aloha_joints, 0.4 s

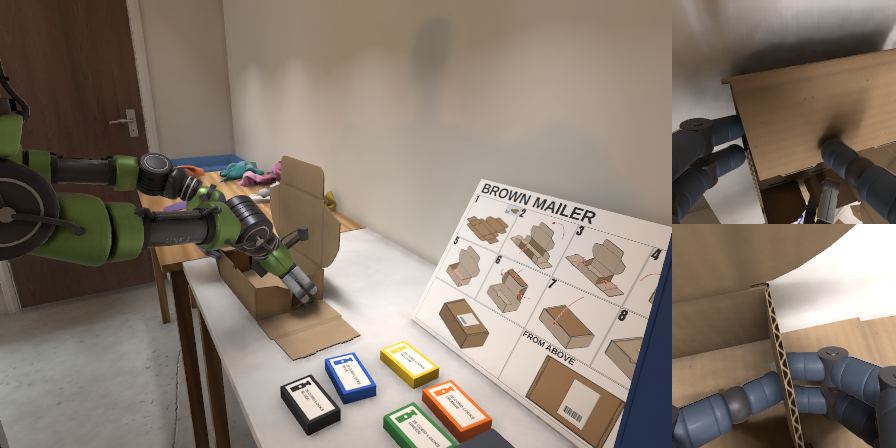R joints -18 -9 87 29 -38 87, 507 -96 805, 55 -18 -81, -17 -98 11, 0, tips 0 -7 126, 12 6 130, -12 7 130. L joints 2 -24 104 55 -32 141, 419 126 856, 26 -43 -86, 94 -11 34, 49, tips 0 33 141, 12 -33 144, -12 -33 146. Torso joints 737. Base. Camera 139 -773 1222, 51 80 -32, 84 -54 -1
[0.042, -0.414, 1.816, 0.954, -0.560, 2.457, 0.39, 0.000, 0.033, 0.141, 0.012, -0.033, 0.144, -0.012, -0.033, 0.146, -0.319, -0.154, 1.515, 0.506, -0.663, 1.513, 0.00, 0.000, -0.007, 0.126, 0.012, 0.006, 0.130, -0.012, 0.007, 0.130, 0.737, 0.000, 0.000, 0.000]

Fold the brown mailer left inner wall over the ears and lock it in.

[0.028, -0.393, 1.789, 0.933, -0.555, 2.483, 0.45, 0.000, 0.036, 0.141, 0.012, -0.036, 0.143, -0.012, -0.039, 0.146, -0.316, -0.152, 1.508, 0.511, -0.663, 1.507, 0.00, 0.000, 0.005, 0.119, 0.012, -0.006, 0.122, -0.012, -0.007, 0.121, 0.736, 0.000, 0.000, 0.000]
